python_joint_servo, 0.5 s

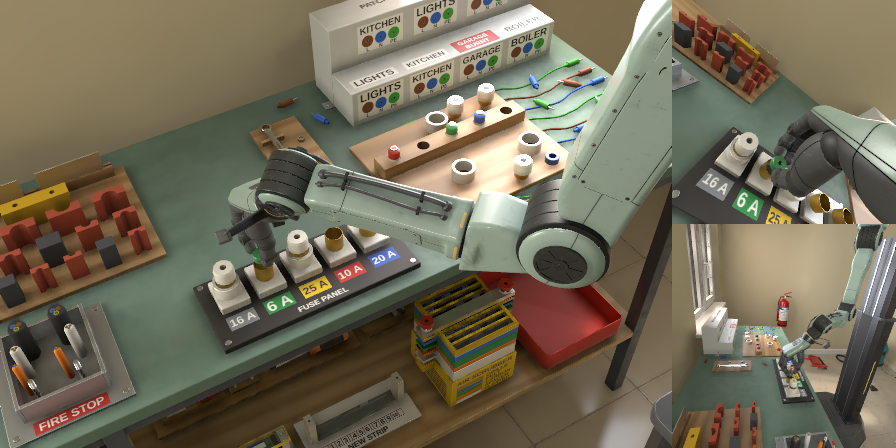R joints -42 7 88 -26 -68 46, 523 303 88, 0 0 -100, 100 -1 0, 17, tips 19 35 148, 31 73 150, 8 71 150, -13 51 68. Torso joints 832. Base. Camera -283 536 975, 64 -29 -71, -47 -88 -6
arm.servo_j([-0.726, 0.118, 1.536, -0.450, -1.183, 0.803])
arm.gripper.move(0.017)
arm.move_thumb(0.019, 0.035, 0.148)
arm.move_index(0.031, 0.073, 0.150)
arm.move_middle(0.008, 0.071, 0.150)
arm.move_ring(-0.013, 0.051, 0.068)
torso.move(0.832)
base.move(0.000, 0.000, 0.000)

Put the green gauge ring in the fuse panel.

arm.servo_j([-0.725, 0.118, 1.513, -0.453, -1.163, 0.814])
arm.gripper.move(0.003)
arm.move_thumb(0.019, 0.043, 0.146)
arm.move_index(0.030, 0.069, 0.149)
arm.move_middle(0.008, 0.067, 0.149)
